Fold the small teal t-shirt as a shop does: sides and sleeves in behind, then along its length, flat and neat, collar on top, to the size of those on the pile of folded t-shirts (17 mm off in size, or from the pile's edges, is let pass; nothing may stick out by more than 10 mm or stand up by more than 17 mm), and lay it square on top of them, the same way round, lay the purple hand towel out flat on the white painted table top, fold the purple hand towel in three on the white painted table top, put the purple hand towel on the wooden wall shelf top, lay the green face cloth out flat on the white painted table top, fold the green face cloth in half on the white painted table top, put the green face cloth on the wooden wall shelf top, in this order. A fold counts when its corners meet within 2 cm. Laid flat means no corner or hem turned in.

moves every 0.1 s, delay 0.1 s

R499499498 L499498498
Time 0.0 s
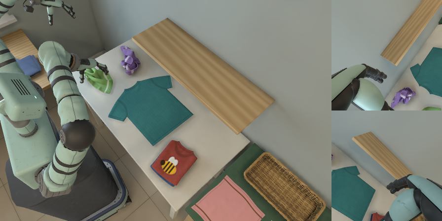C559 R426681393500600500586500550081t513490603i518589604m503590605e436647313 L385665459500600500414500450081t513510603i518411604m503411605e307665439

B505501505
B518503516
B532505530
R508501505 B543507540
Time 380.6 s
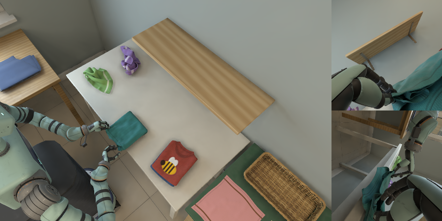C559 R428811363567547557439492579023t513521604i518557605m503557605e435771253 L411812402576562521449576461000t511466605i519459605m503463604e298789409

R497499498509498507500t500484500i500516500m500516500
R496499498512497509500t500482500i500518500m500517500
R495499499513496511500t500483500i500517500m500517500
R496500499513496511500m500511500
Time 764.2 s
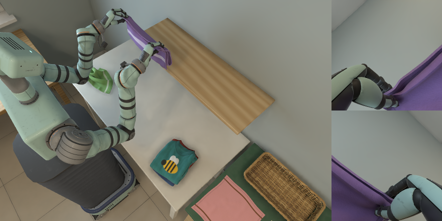C559 R492675427565538566529407524004t514528606i520545606m503545607e450747362 L451674475578537551471593476004t512473607i518457606m504456607e381746447

R503498502e510497495 L503499502e496497510
R505499503e511496495 L505499503e496495511
R507499505e512495495 L507499505e497494511
R509499507499500501500e514493495 L508499507499500501500e497493512
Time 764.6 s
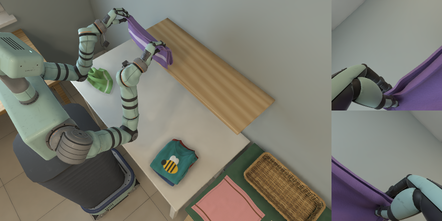C559 R494675429565538566529407524004t514528606i520545606m503545607e455745360 L454675477578537551471593476004t512473607i518457606m504456607e379745452

R512499509e517491494 L511499508e497491515
R513499510e519489492 L513499510
R515500512500500501500e521488492 L514500512500500501500
R517499513e520486494 L516499513
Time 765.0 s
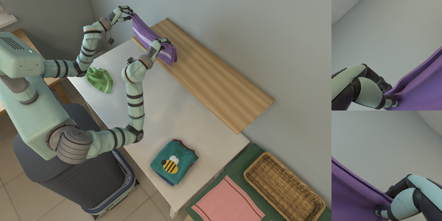C559 R500675434564539566531408525004t514528606i520545606m503545607e463740357 L460675482577539550470592475004t512473607i518457606m504456607e379741457

R520499515499499501500e516486498 L519500515499500501500t502481495i499509497
R522499517e511486502 L521500517
R523500518499500501500e509485505 L522500518499500501500t502479494i499510496m500508497
R524500520499500501500e509484507 L523500519499501501500t502478493i498512495m500508496
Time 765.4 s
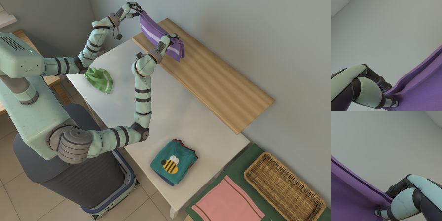C559 R511676442563541565532409526004t514528606i520545606m503545607e468734358 L470676490576541550468591473004t512473607i518456606m504456607e382736459

R525500521499500501500e508482508 L524500520499501501500t502477492m500509495
R526500521499500501500 L524500520499500501500t502475491i498514494m500510495
R524499519499500501500 L523499519499500501500t503474490i500516493
R522500517499500501500 L521499517499500501500
